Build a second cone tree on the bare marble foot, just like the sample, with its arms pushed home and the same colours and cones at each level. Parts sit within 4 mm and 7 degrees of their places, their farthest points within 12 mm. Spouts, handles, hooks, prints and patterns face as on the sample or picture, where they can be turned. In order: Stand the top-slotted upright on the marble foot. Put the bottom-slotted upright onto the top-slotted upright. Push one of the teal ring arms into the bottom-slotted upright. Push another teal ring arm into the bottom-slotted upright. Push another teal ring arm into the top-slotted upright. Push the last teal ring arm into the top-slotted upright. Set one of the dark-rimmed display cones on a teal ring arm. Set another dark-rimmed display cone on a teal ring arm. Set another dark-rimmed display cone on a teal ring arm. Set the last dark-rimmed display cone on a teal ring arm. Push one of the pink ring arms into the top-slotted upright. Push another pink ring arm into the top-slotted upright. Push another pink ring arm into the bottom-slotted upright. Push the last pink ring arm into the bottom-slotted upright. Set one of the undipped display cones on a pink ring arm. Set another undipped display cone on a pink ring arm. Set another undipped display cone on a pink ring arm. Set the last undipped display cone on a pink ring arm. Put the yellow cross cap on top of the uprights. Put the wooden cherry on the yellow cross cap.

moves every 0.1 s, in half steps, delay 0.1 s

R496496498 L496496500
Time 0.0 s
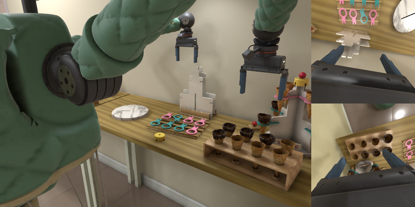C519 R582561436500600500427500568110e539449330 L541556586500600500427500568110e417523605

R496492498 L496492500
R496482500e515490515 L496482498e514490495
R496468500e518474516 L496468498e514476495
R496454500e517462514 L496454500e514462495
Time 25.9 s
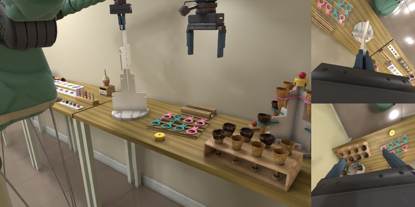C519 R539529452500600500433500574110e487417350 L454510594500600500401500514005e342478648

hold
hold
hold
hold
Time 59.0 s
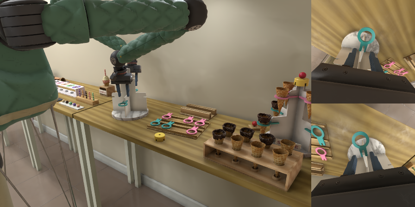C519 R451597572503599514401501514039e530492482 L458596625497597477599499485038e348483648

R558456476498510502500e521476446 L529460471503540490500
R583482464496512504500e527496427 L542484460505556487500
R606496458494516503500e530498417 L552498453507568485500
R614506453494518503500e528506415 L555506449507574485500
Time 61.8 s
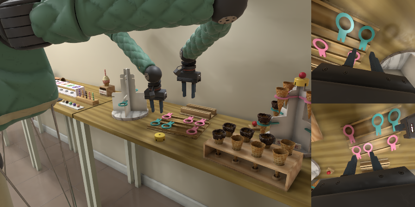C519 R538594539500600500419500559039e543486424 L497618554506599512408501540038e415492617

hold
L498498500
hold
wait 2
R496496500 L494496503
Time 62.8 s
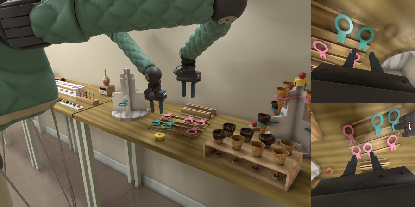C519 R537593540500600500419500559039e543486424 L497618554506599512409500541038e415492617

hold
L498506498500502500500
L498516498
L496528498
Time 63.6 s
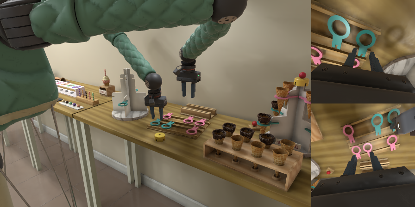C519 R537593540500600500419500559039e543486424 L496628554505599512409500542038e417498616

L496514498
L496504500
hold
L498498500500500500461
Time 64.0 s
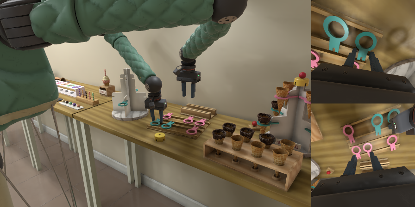C519 R537593540500600500419500559039e543486424 L497631553506599512409500542038e417501615

hold
hold
hold
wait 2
L496496500
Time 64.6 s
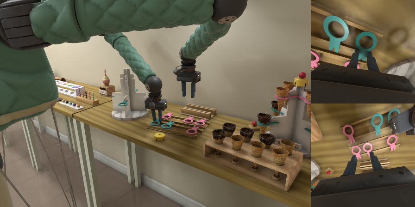C519 R537593540500600500419500559039e543486424 L497631553505599512409500542023e417502615

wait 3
L498488498
R496500500 L496474498500502498500
R488508501502500500500e501512514 L488454503500504498500e495474507
R474518500504500498500e501524514 L474438506500510500500
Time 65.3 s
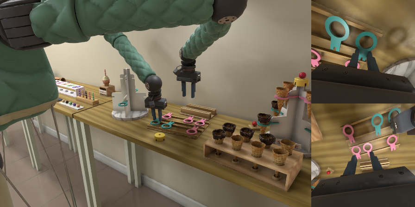C519 R537593540500600500419500559039e543486424 L497629553506599512409500542023e417500616

R454538502506500495500e502534518 L453422513500518502500
R436560506507500493500e502540526 L431420517498526502500
R422574507509500493500e501544536 L414416522498536502500
R417580510511500493500 L402418527498542502500
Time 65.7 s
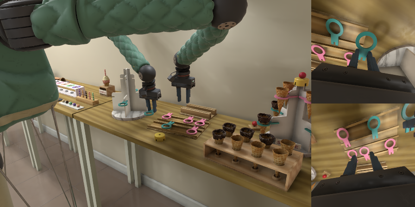C519 R529602541503600503419500559039e543491426 L488615556507599511415500553023e409487622

R424572507509500493500 L394420528498544502500
R444550505508500495500 L396418528498542502500
R468530501 L396422528498542502500e401436540
R484514500502500498500 L401428532498544502500
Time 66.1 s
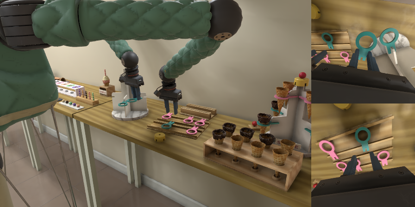C519 R515617542507599510419500559039e543499431 L467598561510599507436501576023e389472633

R494502499 L402442544500544502500
L403464559500542502500e381472535
L409486577500544500500e375486534
L414504591500544498500e372500530
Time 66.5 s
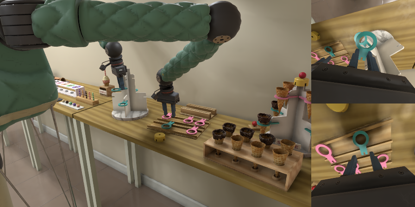C519 R513619542508599511419500559039e543501432 L447586570511599504462500593023e365461640

L415514597500542498500
L417518598502542498500
L422526592502540498500e361558521
L431534581502536500500e363596521
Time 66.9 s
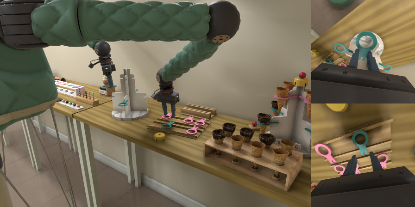C519 R513619542508599511419500559039e543500432 L430589590513599500493501600023e335462646

L449548557502526500500e399608516
L467558537502518500500e443598509
R500500498 L484560518e476588506
L498548504e498570504
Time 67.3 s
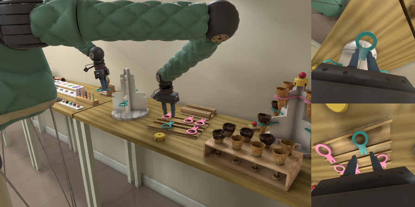C519 R512619542508599511419501559039e543501432 L418599603513599498514501599023e310482649

L502532496e504550504
L500514496e504532502
L498500496500500498500
hold
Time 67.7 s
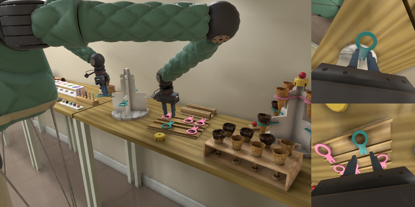C519 R513619543508599511419500559039e543501432 L418606604513599498514500599023e307493649

hold
hold
hold
hold
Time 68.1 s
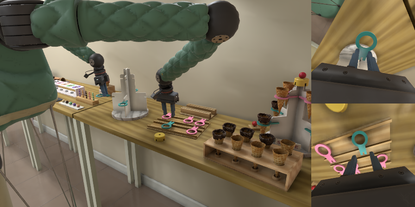C519 R512619543508599511419501559039e543501432 L418606604514599498514500599023e307493649

R502498496 L502498496
R503498494 L503498494
hold
hold
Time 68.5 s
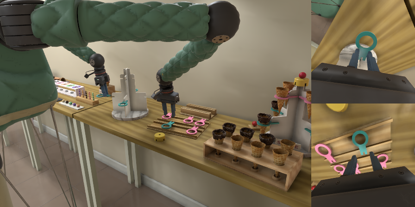C519 R513619542508599511419501559039e543501432 L418607604514599497514500599023e307493649

hold
R500506498
R500516496
R500530496
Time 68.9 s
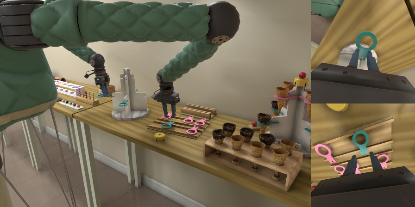C519 R513620542508599511419501559039e543501432 L418607604514599498514500599023e308493649

R500540496502500500500
R500540496
R500536496e498520518 L500496496
R498524496
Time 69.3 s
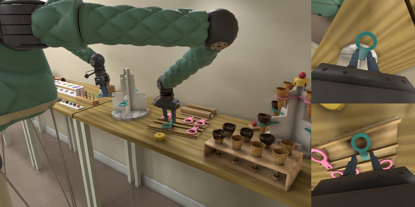C519 R513628542508599511419500559039e543506433 L418607604514599498514500599023e308494649

R500514498
hold
R500500498
R498498498500500500461
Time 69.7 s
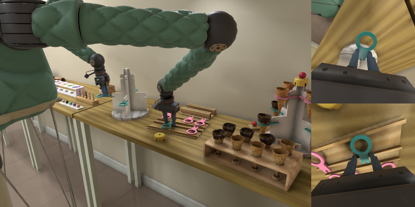C519 R513631542508599511419500559039e542507435 L418607604514599498514500599023e308493649

hold
hold
hold
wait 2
R500488496
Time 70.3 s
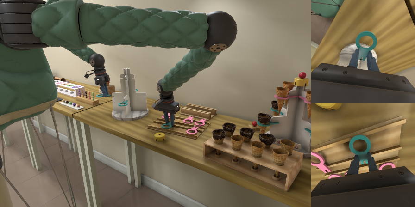C519 R513631542508599511419500559024e542507435 L418607604514599498514500599023e308493649

R500476496
R498462500500508502500
R497454506500518504500
R493454513503534506500
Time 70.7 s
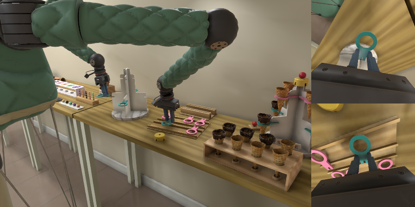C519 R513626542508599511421499562024e543506434 L418607604514599498514500599023e308493649

R490464519503550508500
R486478523503564510500e498514522
R485484530503572512500e497520528
R485486532503578512500e495526533
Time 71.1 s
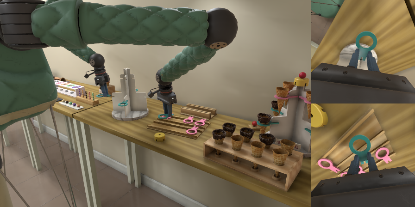C519 R511620547506599510451494587024e543505434 L418607604514599498514500599023e308493649

R485488532503578512500e495524533
R485490532503580512500
R485488532501580512500
R485488530501578510500
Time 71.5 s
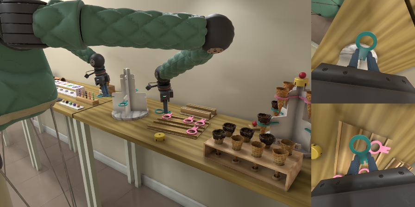C519 R508618554503600509508491599024e542509439 L418607604514599498514500599023e308493649

R485488530501578510500
R485488530501578510500e493520533
R485488530499578510500e492518539
R483488532499580510500e491520537
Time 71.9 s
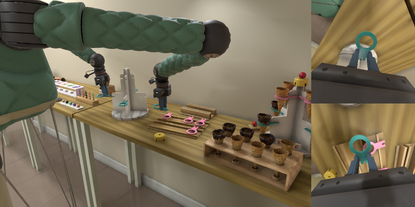C519 R504616561500600508561494579024e541514444 L418607604514599498514500599023e308493649

R483490532497580510500
R485488532497580510500
R485486532497580508500
R485488530497580508500
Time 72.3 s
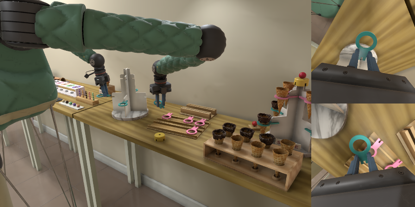C519 R501614569497600506595501532024e539517450 L418607604514599498514500599023e308493649

R485488530495578509500e488518541
R485488532495580509500e488512543
R485488530495578509500
R485488530493578509500
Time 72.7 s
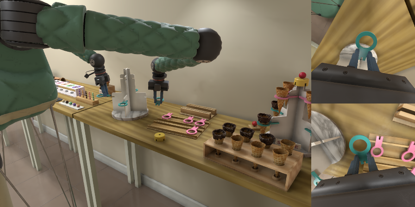C519 R498612576494600505597507475024e538520456 L418607604514599498514500599023e308493649

R485486532493580507500
R485488530493578507500
R485488530493578507500
R485488530491580507500e484512544
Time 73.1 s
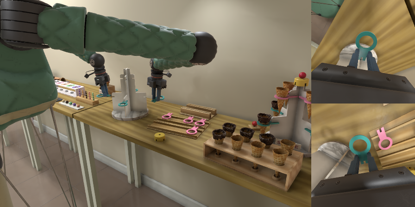C519 R495610583491599504566509426024e535523462 L418607604514599498514500599023e308493649

R485486532491578507500
R485486530490576505500
R487490527490572505500
R488492521492558505500
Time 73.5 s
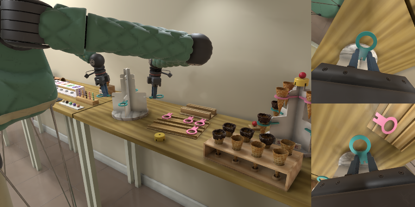C519 R492608590488599502515504401024e533524468 L418607604514599498514500599023e308493649

R492492517494546505500
R495492509496528502500
R496494502498512500500
R498496498500504500500
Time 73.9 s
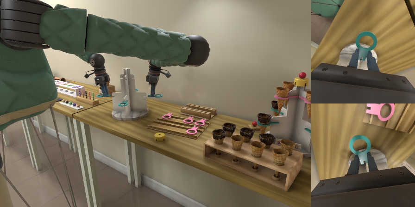C519 R490607593486599502487500401024e531526472 L418607604514599498514500599023e308493649

hold
hold
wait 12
R498498496 L502500498
R494500499 L504502496502500500500
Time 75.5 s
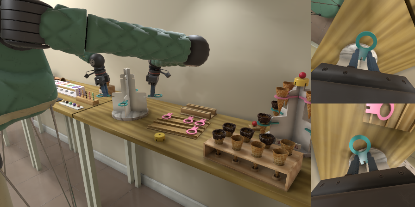C519 R490607594486599502486500401024e531526472 L418607604514599498514500599023e308493649

R492504499 L506504495502500502500
R490504499 L508502495
R490500499 L512500495
R488498499 L512498495
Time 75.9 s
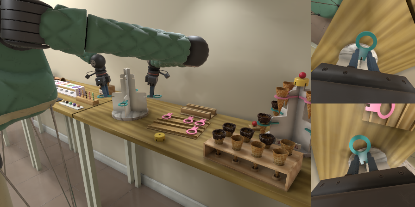C519 R488608594486599502486500401024e531527473 L420608604513599498514500599023e310494650

R488496499 L512498495
R488496499498498500500 L512498495502500498500
R488496499 L512496495
R486496499500500502500 L510496495500500498500
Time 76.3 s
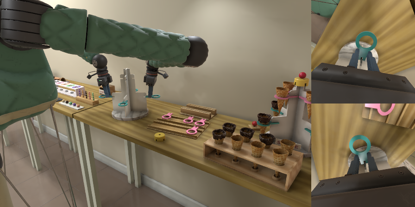C519 R486608594487599502486500401024e530527474 L422608603513599499514499599023e313494650

R484496500 L512496495
R484498500 L514496495
R484500500 L512498495
R486502499 L510502495
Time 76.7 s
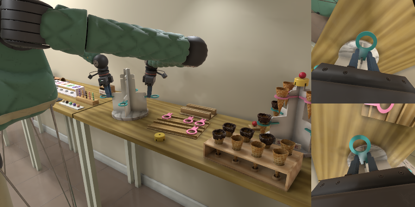C519 R485608594487599501486499401024e530527475 L424608603513599499514499599023e315494650

R484502500 L514502495
R482500500 L516500494
R480500500 L514498495
R480498500 L512496497
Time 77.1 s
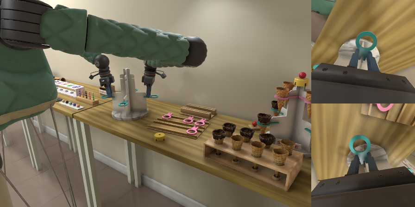C519 R483608595487599501486500401024e530527476 L426608603514599499514499599023e317494650

R480496500 L512496497
R482496500 L514496495
R486496497 L512496495
R488494497 L510496495
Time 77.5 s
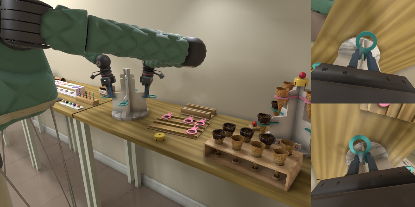C519 R481608595487599501486499401024e529528477 L428608603513599498514500599023e319494650

hold
R492496499
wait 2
R498496498 L504496496
R500498498502500502515 L500496496500500498515
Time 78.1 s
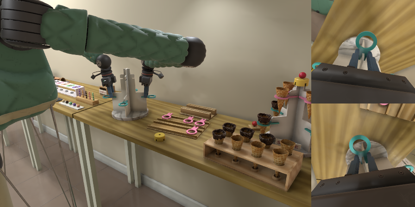C519 R480608595487599501486499401024e529528477 L428608603513599499514500599023e320494650

hold
R500498496 L500496496500500500500
hold
R502496496
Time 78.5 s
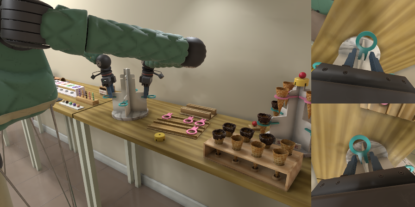C519 R480608595486599502486500401039e529528476 L428608602513599498514500599038e320494650

R502488498 L498488498
R500474498 L498474498
R498452496e501478510 L492454501500496500500
R499434494 L483436510498492502500
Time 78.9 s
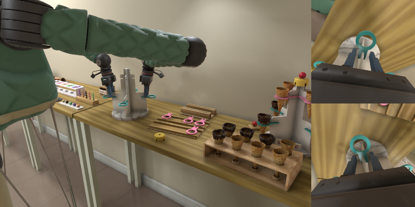C519 R480606595486599502486500401039e530527476 L428606603514599498514500599038e319493650

R505424489 L464424528498482504500e451470493
R514426479 L446424541499470506500e427474489
R532440457 L425440559497460508500e404482485
R550464433500500498532 L411466573497456508500e398498480
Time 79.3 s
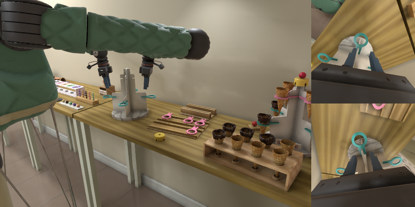C519 R482592593486599502486500401039e532519474 L421592608511599499501501600038e305487649

R566488411 L403492580497452510500e399514475
R577504398498500496500 L399512582499452510500e407524473
R584512392 L401518582499454510500e403544469
R584508394500500496500 L407516577501456508500e421534469
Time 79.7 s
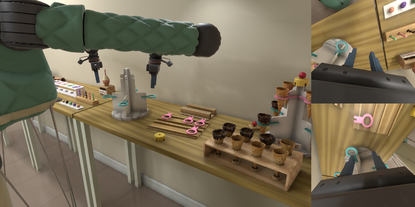C519 R495589576488599502486500401062e539516455 L401589625505600499467503594038e281489642

R582512390 L420518564501464508500
R582508392500498496500 L440510548501472506500
R582510392498500496500e505492401 L464506528500484504500
R582510394498500496500e499492410 L485502513502492502500
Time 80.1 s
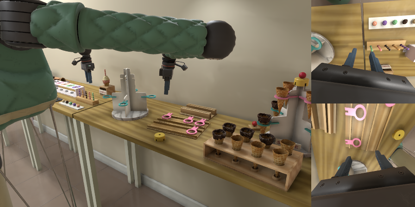C519 R512591554491600502486501401071e542514430 L384593639500600499443501582038e264495635

R584508394500500496500e495494406 L496498502
R584510390500500496500e491494406
R582510390500500496500e487494411
R582508390498500496500e486490413
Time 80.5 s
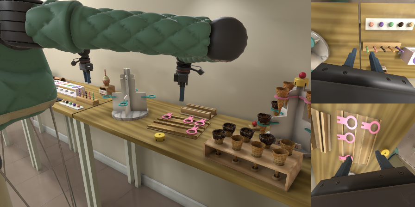C519 R530594532493600501486500401071e541512407 L382593641500600500440500580038e263495635

R582508390498500496500e482494415
R580508394500500496500e481494423
R584510390500500496500
R584510392500500496500
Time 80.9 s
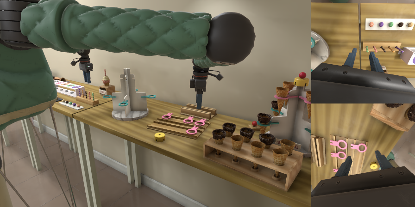C519 R547596509496600500486500401071e537509386 L382593641500600500440500580038e263495635

R580508394500500496500
R575508400500500496500
R559506422498500496500e487492469
R546504437
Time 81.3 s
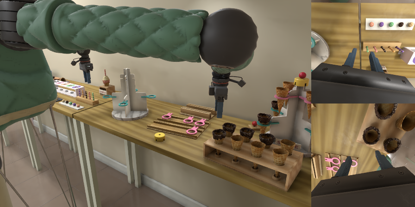C519 R564598488498600500486500401071e531508370 L382593641500600500440500580038e263495635

R525500465500500498500
R512500483
hold
hold
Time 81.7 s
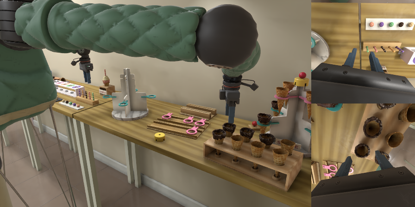C519 R572599479499600500486500401071e529507365 L382593641500600500440500580038e263495635

hold
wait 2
R496496500 L496498500
hold
hold
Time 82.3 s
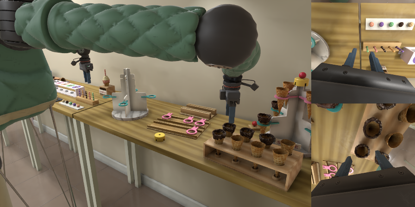C519 R572599479499600500486500401071e529507365 L382593641500600500440500580038e263495635

hold
R498506498 L498496498
R498516500
R498530500
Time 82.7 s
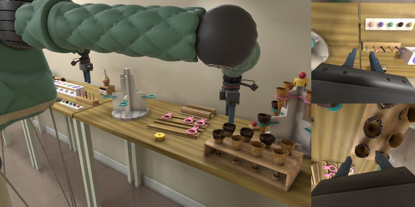C519 R571600479499600500486500401071e529507365 L382593641500600500440500580038e263495635

R498540500 L498498498
R500540498
R500534498
R498524498
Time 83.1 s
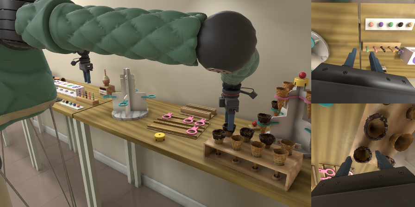C519 R572608479499600500486499401071e530510367 L382593641500600500440500580038e262495635

R498514498
R498504498
hold
R498498500500500498480
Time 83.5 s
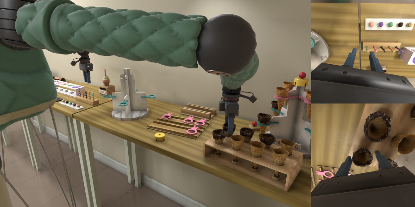C519 R571612479499600500486500401071e530511368 L382593641500600500440500580038e262495634

hold
hold
hold
hold
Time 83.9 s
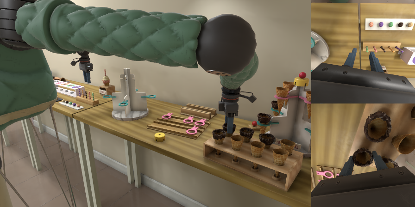C519 R571612479500600500486500401054e530511368 L382593641500600500440500580038e262495635

hold
hold
hold
R500496498
